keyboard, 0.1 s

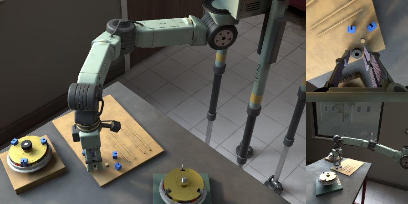R -175 927 746, 0 100 0, 17 0 -99, 39. Base. Camera 1780, 0 68 73, 100 0 0

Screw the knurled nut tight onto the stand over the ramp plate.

> x39
